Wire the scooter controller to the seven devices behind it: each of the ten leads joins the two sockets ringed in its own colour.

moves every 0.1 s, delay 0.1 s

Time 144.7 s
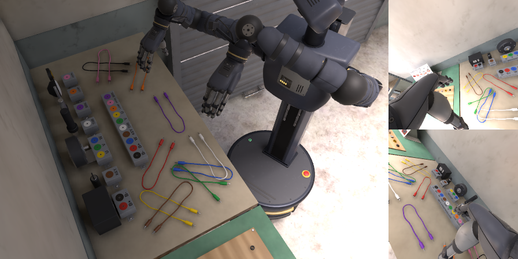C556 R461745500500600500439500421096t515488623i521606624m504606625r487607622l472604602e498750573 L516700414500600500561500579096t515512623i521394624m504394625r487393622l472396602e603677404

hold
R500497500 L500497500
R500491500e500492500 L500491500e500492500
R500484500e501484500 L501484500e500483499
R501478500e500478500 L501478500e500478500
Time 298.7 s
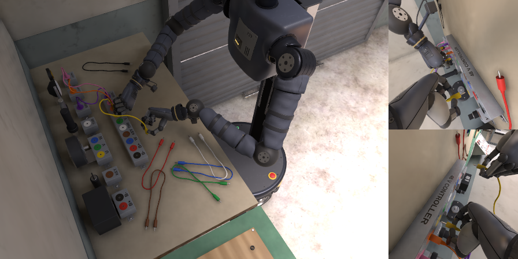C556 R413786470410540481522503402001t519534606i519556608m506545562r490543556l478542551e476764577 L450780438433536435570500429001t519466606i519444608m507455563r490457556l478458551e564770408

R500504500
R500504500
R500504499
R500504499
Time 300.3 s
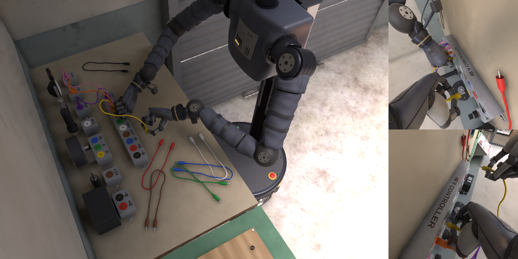C556 R413789470410540481522503402000t516535606i518557608m506545562r490543556l478542551e477765577 L450779438433536435570500429001t518466606i519444608m507455563r490457556l478458551e564770408

R500503500t505523486i505478483m500500501r500500501
R499505500t506529479i507473476
R499507502t507529478i507473475
R498509503t507529478i507472475r500500499 Lt500493496
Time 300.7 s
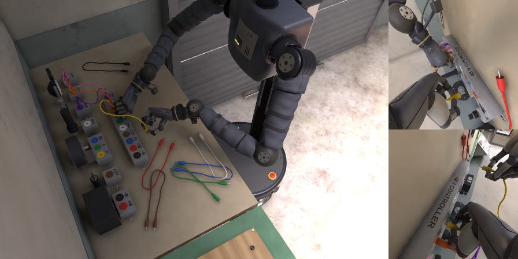C556 R413790470410540481522503402000t516536606i518557608m506545563r490543556l478542551e477766577 L450779438433536435570500429001t518466606i519444608m507455563r490457556l478458551e564770408

R499510503
R500513504
R499515503
R499516502t508527479i508470474m500500499
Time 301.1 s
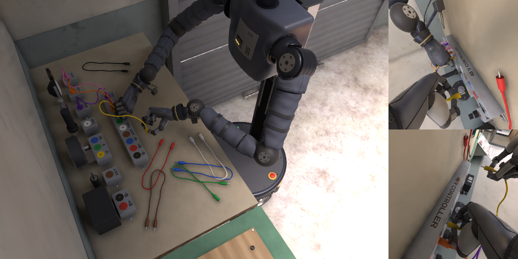C556 R413791470410539481522502402000t515538605i518558608m506545563r490543556l478542551e478766577 L451779438433536435570500429001t518466606i519444608m507455563r490457556l478458551e564770408

R498518504t507527478i507470475
R497518504
R497517504
hold
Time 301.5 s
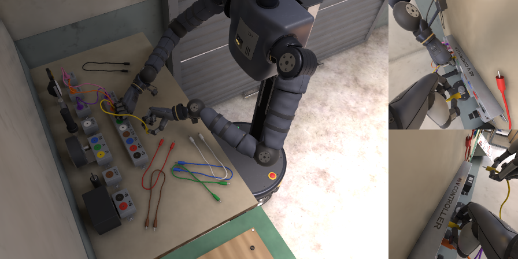C556 R413792471410539480522501402000t514539604i518559608m506545562r490543556l478542551e479767577 L451779438433536435570500429001t518466606i519444608m507455563r490457556l478458551e564770408

R498516503
hold
hold
R500506500t505514492i504482490
R501499498t501500500i500499500 Lt499493497
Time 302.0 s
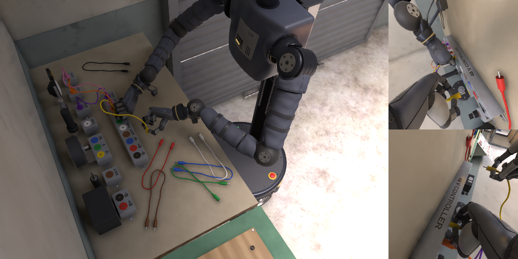C556 R413793471410539481522501402000t513539604i518559608m506545562r490543556l478542551e479767577 L451779438433536435570500429001t518466606i519444608m507455563r490457556l478458551e564770408

R501497498t500499500i500501500
R501497499501500500500t499498500i499503500 L500499500
R503495499t499498499i499503499 L500494499
R507493500i500502499 L499489499
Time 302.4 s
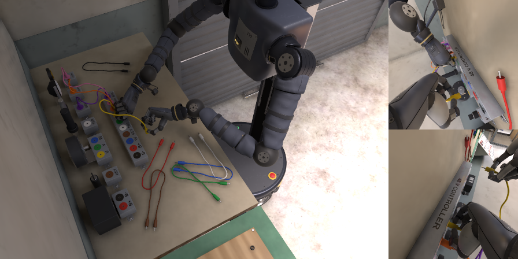C556 R413792470411541482521503402003t513535605i518561608m506545562r490543556l478542551e478766577 L450779438433536435570500429001t518466606i519444608m507455563r490457556l478458551e564770408

R513490502i500501500 L496479498
R518485504t501499500m500500501r500500501l500500501 L493470497
R523477505t503498501m500499505r500500503l500499504 L484460494
R526470506500500501500t503498502m500498507r500497505l500499503 L475455491
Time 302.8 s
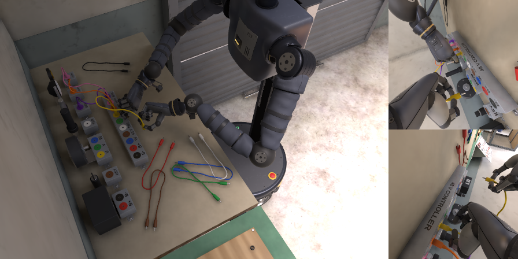C556 R420786471410540482522503402005t513534604i518563608m506545563r490543556l478542551e479766579 L448768437433536435570500429001t517466606i519444608m507455563r490457556l478458551e560767405

R527462509498498508500t503498502m500498508r500498506l501498505 L464462487
R523454513496496515500m500500506r500500504l500500503 L454475482
R512449518494495518500i500499500m500500502r500500504l500500503 L449488480
R499448522494494520500m500500502r500500502l500500502 L448501480
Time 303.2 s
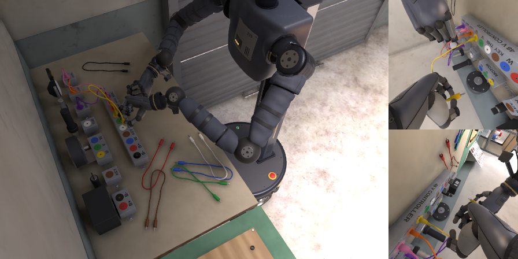C556 R431763477406522475526502403006t517532606i518563608m506543572r490541563l478540557e482763590 L427754429434536435570500429001t517466606i519444608m507455563r490457556l478458551e541755404

R487450522494493519500m500500502r500500502 L450517481
R477454518494493516500t501500500r500500502 L456530483
R463467506494493513500l501500501 L469538488
R450481494495493510500t500497500i499503499 L481540492
